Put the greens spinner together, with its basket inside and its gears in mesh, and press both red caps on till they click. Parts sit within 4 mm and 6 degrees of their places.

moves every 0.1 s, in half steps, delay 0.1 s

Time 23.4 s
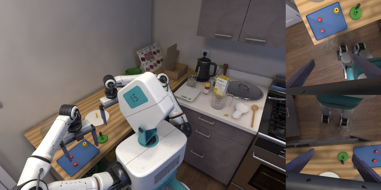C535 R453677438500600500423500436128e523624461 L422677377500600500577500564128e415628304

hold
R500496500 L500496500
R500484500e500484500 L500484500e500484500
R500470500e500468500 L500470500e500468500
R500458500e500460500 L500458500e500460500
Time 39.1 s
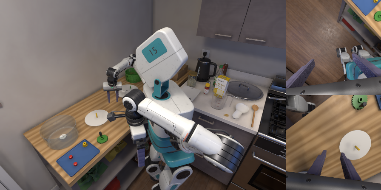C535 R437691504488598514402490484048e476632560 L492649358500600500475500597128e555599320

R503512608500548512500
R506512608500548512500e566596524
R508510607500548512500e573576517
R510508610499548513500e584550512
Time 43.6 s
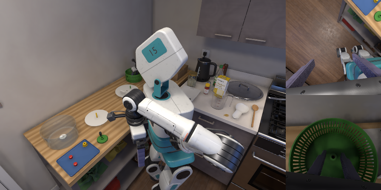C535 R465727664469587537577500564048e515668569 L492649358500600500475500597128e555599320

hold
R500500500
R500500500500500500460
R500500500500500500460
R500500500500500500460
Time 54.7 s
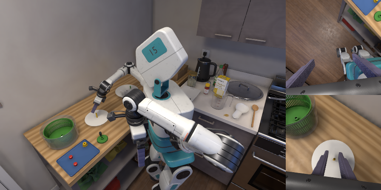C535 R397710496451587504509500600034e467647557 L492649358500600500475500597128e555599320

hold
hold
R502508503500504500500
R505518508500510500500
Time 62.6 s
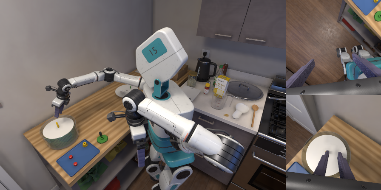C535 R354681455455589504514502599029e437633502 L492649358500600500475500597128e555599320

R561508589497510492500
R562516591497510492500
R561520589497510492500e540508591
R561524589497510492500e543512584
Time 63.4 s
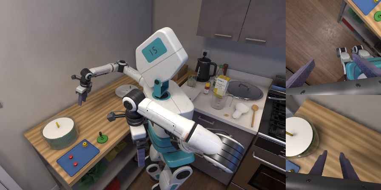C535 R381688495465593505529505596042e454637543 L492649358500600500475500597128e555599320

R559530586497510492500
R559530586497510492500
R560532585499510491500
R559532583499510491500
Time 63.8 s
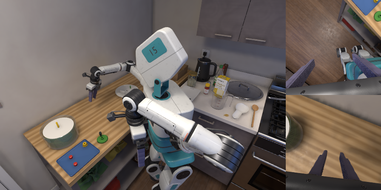C535 R394695514470595506536505593042e468643557 L492649358500600500475500597128e555599320

R557530584498510494500
R557530584498510494500
R559530586498510494500
R559530586500510493500
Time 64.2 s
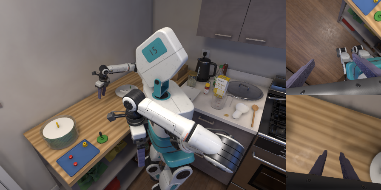C535 R407702533475597507543505590042e485650566 L492649358500600500475500597128e555599320

R557530584500510493500
R559530586499510491500e569528510
R559528586499510491500
R559526586498512494500
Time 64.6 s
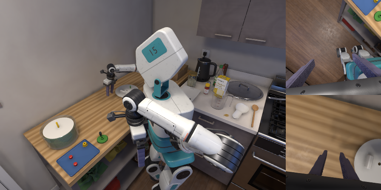C535 R421708552481598507550503586042e502655570 L492649358500600500475500597128e555599320

R560524588501512494500
R559520586501510494500
R554516579500508493500e546514497
R547512572500508493500e531510496
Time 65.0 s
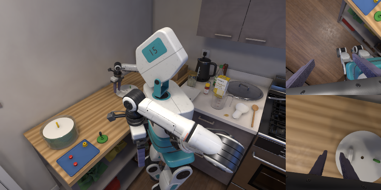C535 R434713572486599508557502582042e516659571 L492649358500600500475500597128e555599320

R534506552499506496500e522504497
R521502532501504497500e515506497
R512502514e506506498
Re504500499
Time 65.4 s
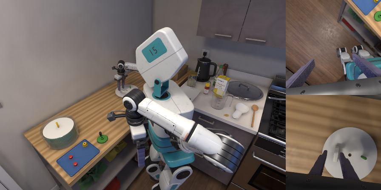C535 R441714582489599508561500580042e521661570 L492649358500600500475500597128e555599320

hold
R497498499
hold
R500500500
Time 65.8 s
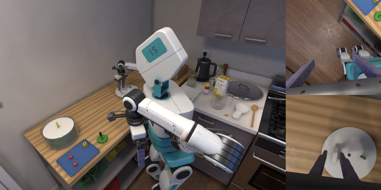C535 R441714582489599508561500580042e522661570 L492649358500600500475500597128e555599320

R504506502
R509514506
R509530506501500502500
R509542506
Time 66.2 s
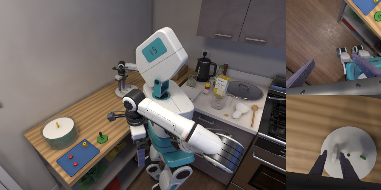C535 R442717583489599508561500580042e523661570 L492649358500600500475500597128e555599320

R505540504
R501532502
R500526500
R500518500
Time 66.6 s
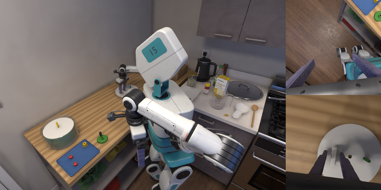C535 R442725583489599509561500580042e525661569 L492649358500600500475500597128e555599320

R500508500
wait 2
R500500500500500500460
R500500500500500500460
R500500500500500500460
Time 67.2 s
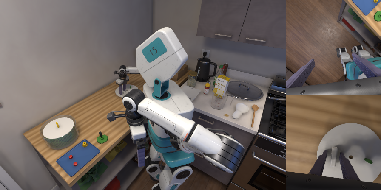C535 R442727583489599509561500580042e525661569 L492649358500600500475500597128e555599320

R500500500500500500461
hold
hold
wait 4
R500488500e502508499
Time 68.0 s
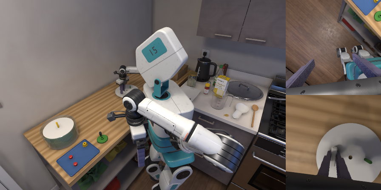C535 R442727583489599509561500580018e525661569 L492649358500600500475500597128e555599320

R499472498500498500500
R492448488499488498500
R486428475501480497500
R474422457501474497500
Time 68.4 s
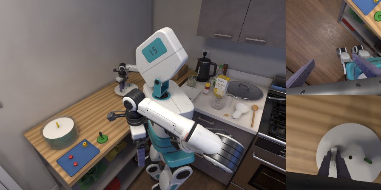C535 R441719581489599507556500583018e524661569 L492649358500600500475500597128e555599320

R465426439501470497500e454492506
R457434427499470498500
R454440422499470498500
R453446421499470498500
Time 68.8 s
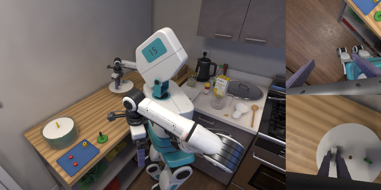C535 R433703567488599505536500593018e514659571 L492649358500600500475500597128e555599321

R451452417500470500500
R450456416500470500500
R450460416500470500500
R449462414500472500500
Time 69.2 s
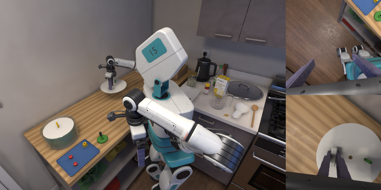C535 R422692549489599502513500599018e499653570 L492649358500600500475500597128e555599321

R449464414500472500500
R449468414498470501500
R448470412498470501500
R448470412499470503500e429464460
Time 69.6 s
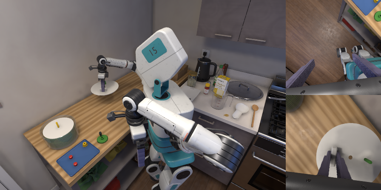C535 R411685529489599498490501600018e481648565 L492649358500600500475500597128e555599321

R447472411499470503500e431468457
R447472411499472503500e431468449
R448480410501472502500e436472446
R447478411499470503500
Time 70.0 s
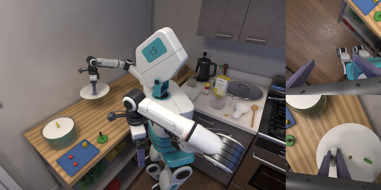C535 R399679509489599495468501595018e465641555 L492649358500600500475500597128e555599320

R448482412499470503500
R451486417501474504500
R457490427501478504500
R469494449499484503500
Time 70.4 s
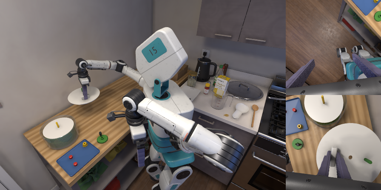C535 R388676490489599493448500585018e452636540 L492649358500600500475500597128e555599320

R480496470499490503500
R491498487
R498498497
hold
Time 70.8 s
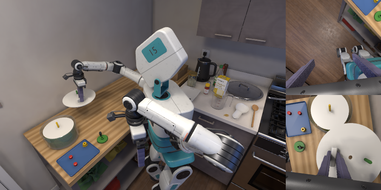C535 R384675484488599492443500582018e447634533 L492649358500600500475500597128e555599320

hold
B500500504
B499500517
B499500534
R502498496 B499500549
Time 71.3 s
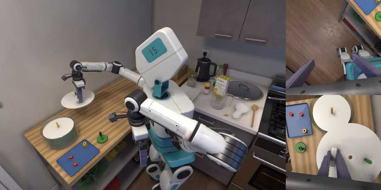C535 R383676479489599491440500580018e446635532 L495649357500600500471500596128e557599321

R500498496503498501500 L502500496 B498500559
B498500563
B498500560
B498500551
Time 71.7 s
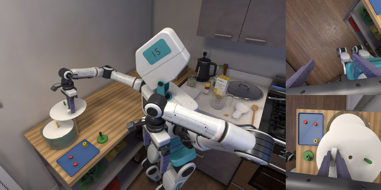C535 R379675449491599490426500567018e431634514 L512649350500600500454500589128e578600326

B499500537
L499500503 B499500520
hold
R499498504498502501500
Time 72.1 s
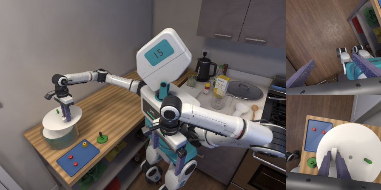C535 R379675434491599489420499559018e424634500 L521649348500600500446500584128e592600331

R501498504
hold
hold
L500500500
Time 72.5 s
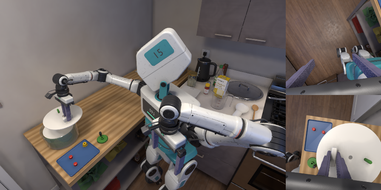C535 R379675435491599488420500560018e424635502 L520649348500600500446500584128e592599331

hold
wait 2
R492502500
R481506499
R468520498
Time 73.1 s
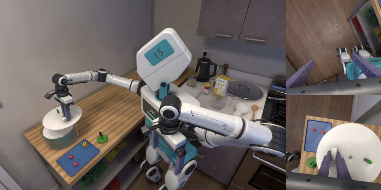C535 R378676435491599488420500560018e424635501 L520649348500600500446500584128e592599331

R456532498501498502500
R449536497
R451534497501498502500
R465524499
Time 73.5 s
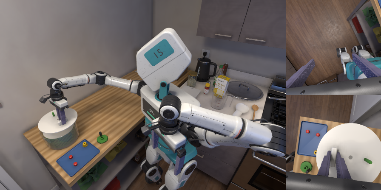C535 R368683434492599488420500559018e422637496 L520649348500600500446500584128e592599331

R477510500
hold
R498498499
hold
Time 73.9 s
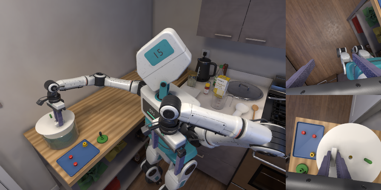C535 R364685434491599488419500559018e422638493 L520649348500600500446500584128e592599331

R500498500
R499498502
R494500510
R490502515
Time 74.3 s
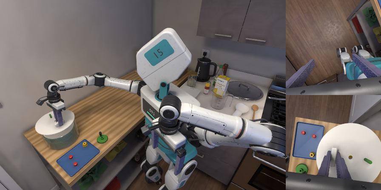C535 R363685434491599488419500559018e422638493 L520649348500600500446500584128e592599331

R491508513
R494514508
R497520505502500499500
R501522502
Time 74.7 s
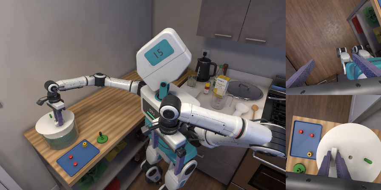C535 R362688437491599488419500559018e422639494 L520649348500600500446500584128e592599331

R500528500500500500500
R500532500
R500530500
R502526499
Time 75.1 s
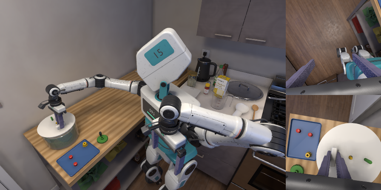C535 R362695437492599488419500559018e421642495 L520649348500600500446500584128e592599331

R502520499
R500514500
hold
hold
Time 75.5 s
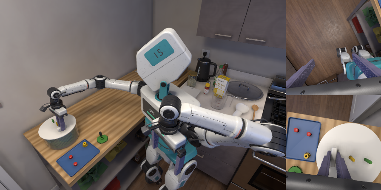C535 R362699437492599488419500559018e421644496 L520649348500600500446500584128e592599331

hold
R500500500500500500520
hold
hold
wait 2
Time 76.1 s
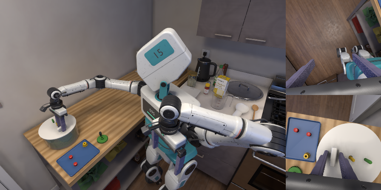C535 R362699437492599488419500559038e421644496 L520649348500600500446500584128e592599331

hold
R500494500
R500480500
R506460498498500501500
R517438495496500501500
R542444487493500504500
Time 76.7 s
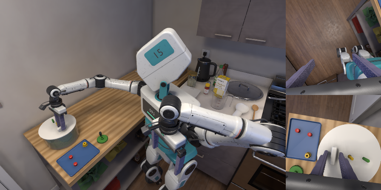C535 R362695437491599488419500559038e421642496 L520649348500600500446500584128e592599331

R575476480491498506500
R595512474490498509496
R596536474489498507500
R588556474489498505500
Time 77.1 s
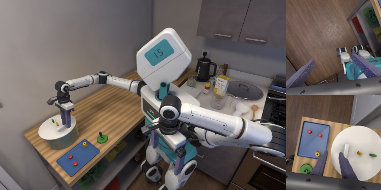C535 R377688432486597482419499558038e424642507 L521649348500600500446500584128e592599331

R579570477487498506500e516526545
R559580482489498505500e517522539
R531586492493498504500
R510576497
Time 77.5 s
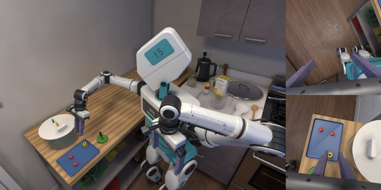C535 R394703427481594473418500557034e428647517 L521649348500600500446500584128e592599331

R502552499
R500528500
R500510500
hold
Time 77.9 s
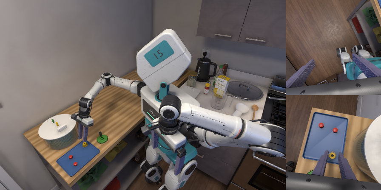C535 R395715427480594472418500557034e428651518 L520649348500600500446500584128e591600332

hold
hold
R500512500
R500526500
R500538500
